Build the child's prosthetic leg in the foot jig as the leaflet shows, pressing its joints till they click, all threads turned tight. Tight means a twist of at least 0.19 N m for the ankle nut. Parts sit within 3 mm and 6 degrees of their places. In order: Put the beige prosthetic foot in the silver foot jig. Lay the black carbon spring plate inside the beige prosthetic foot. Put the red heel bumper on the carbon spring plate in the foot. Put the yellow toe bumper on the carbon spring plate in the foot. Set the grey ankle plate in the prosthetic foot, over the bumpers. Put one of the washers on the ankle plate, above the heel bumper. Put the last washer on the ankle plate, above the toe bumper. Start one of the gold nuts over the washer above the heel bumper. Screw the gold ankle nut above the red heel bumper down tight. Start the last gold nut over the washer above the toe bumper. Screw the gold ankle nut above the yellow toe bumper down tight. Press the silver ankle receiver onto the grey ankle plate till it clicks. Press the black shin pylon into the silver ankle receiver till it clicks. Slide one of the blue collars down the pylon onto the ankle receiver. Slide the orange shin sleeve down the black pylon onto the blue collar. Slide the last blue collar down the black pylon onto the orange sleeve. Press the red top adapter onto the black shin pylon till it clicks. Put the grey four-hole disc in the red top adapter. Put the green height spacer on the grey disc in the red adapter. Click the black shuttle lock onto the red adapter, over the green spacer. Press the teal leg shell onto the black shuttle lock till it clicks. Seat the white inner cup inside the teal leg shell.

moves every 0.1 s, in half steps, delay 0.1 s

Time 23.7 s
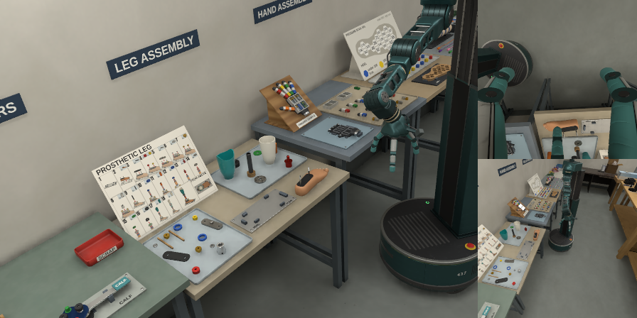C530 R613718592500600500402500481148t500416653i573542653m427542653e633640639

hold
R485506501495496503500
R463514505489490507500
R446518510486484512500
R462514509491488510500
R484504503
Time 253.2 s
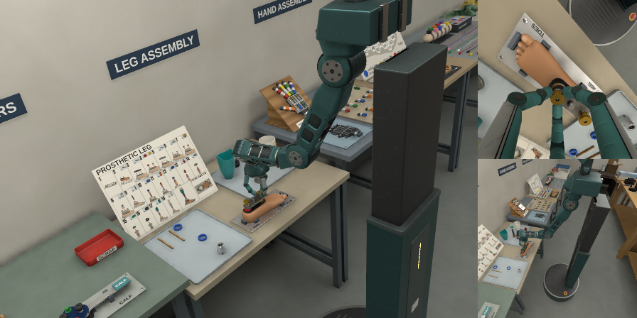C530 R489759618501600500446500416019t500483652i515509652m483510652e530687564

Rt500522488i475486483
R499498498501508502500t500526484i471483477m531482477
R499498498498544501500t500529481i466481472m535480471
R499498498498580501500t500530480i465480470m536479470
R498498501500596500500m536479469
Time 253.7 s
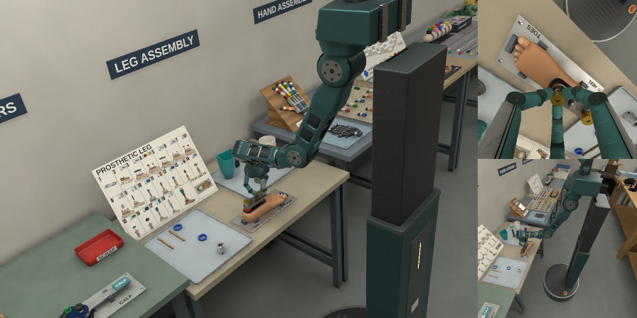C530 R489759617499600499429499430017t500484651i514508651m484509651e526684567

R498498501499596498500
R498496501499596498500
R498496501499592498500
R500496500500568500500
R500496500500544500500
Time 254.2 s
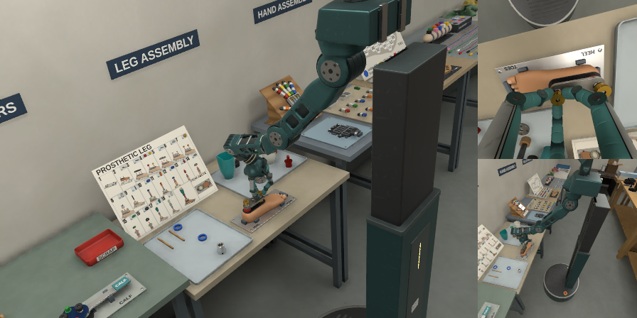C530 R489759617500600500400500510017t500484651i514508651m484509651e516672580

R500496500500534500500
R498496501500532500500
R498496501500530500500
R500498500500534500500
R498498501498544501500e483454538
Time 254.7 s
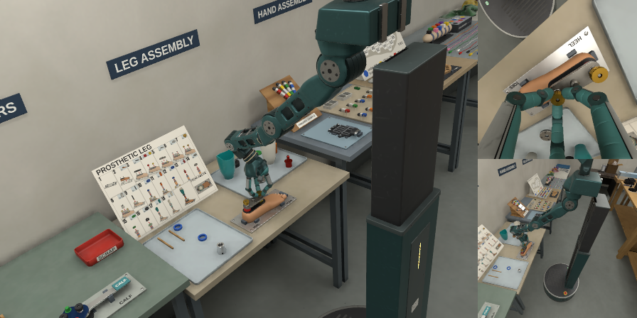C530 R489759617500600500409500541017t500484651i514508651m484509651e513666586

R500496500498554501500e483448543
R500496500500556500500e505482524
R500496500500546500500
R500496500500534500500
R500496500500526500500
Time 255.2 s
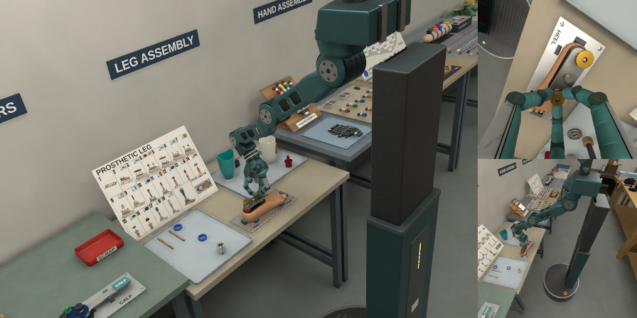C530 R489759617500600500436500577017t500484651i514508651m484509651e513661592

R500498500500524500500e515514496
R498498501498524501500e513506500
R498498501498524501500
R498498501500524500500
R498498501500528500500
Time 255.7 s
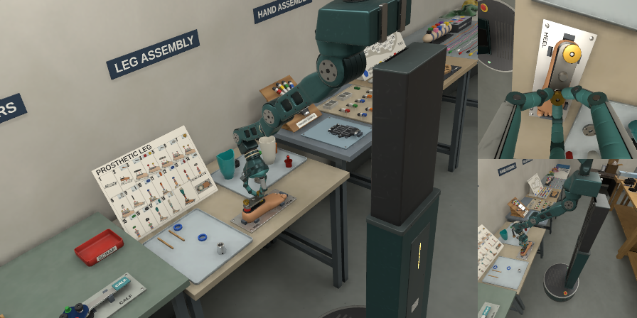C530 R488759618500600499456501590017t500484651i514508651m484509651e516663593

R500498500500494500500e498498501
Re490488503
hold
hold
R500498500
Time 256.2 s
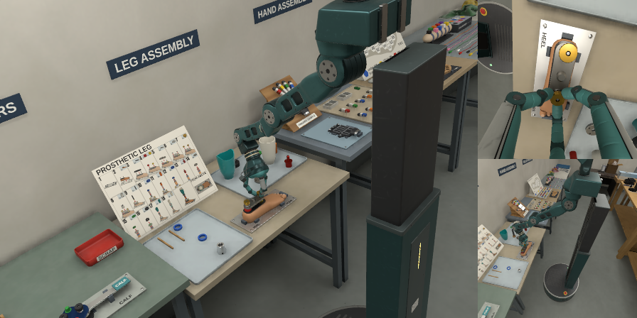C530 R488759617500600499456501590017t500484651i514508651m484509651e515662593

Rt500522487i473485481m527484480
Rt500507497i491495496m509495496
Rt500499500i501500500m499500500
Rt500499500
Rt500499499i501501499m499501499
Rt500499499i501501499m499501499
Rt500498500i502501500m498501500
Rt500498500
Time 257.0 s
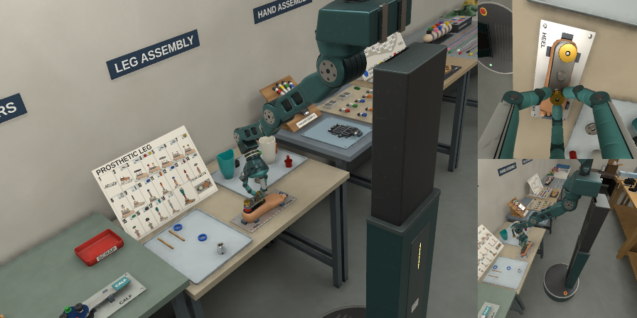C530 R488759617500600499456501590026t500479651i518510651m481511651e515662593

Rt500499500m500500501
Rt500498501i502501501m500500501
Rt500497501i502501501m499500501
Ri502501501
Rm499501500
Rt500499500i502501500
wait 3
R501500502501478502500t500503500i498499500m502499500
R501498502501460502500t500509500i493496500m507496500e488490497
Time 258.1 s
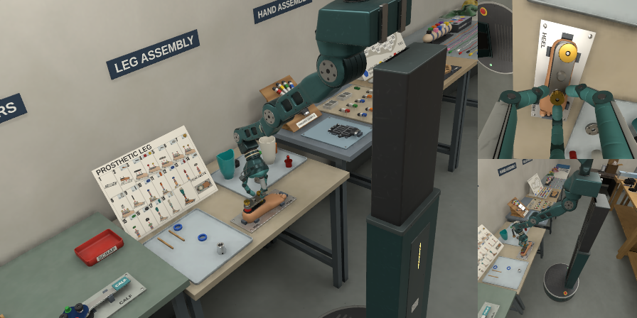C530 R489759618500600500450500587031t500476652i521512652m480512652e515663593

R500498500501472502500t500512500i490494500m510494500
R498498501t500510500i490494500m509495500
R498500501500498500500t500511493i487493492m514492491
Rt500523484i473485478m528484477
Rt500532476i463479465m538478464
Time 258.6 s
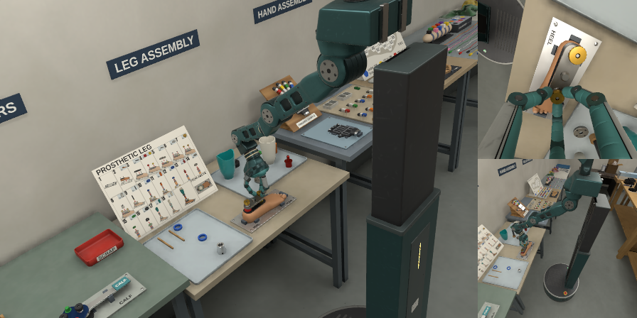C530 R489758618499600500439500579018t500483652i515509652m485509652e514661592

Ri465480468m536479467
Rt500530480i465480470m536479469
hold
hold
R500496503
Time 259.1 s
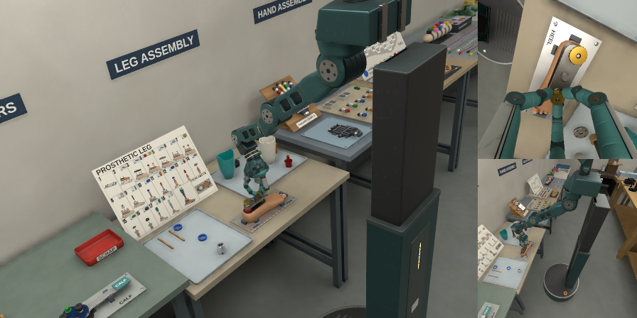C530 R489759618499600500439500580017t500483651i515509651m485509651e514661592

hold
R498496501
hold
hold
hold
R500498503500538500500e521524494
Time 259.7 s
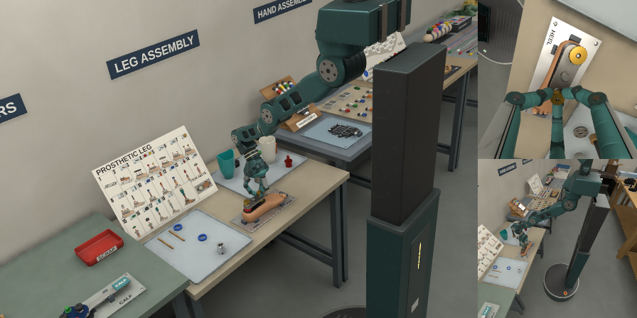C530 R488758618499600500439500580017t500483651i515509651m485509651e513661592

R500498503500576500500
R501498502500590500500
R500498500500590500500
R500498500500590500500
R500498500501590502500
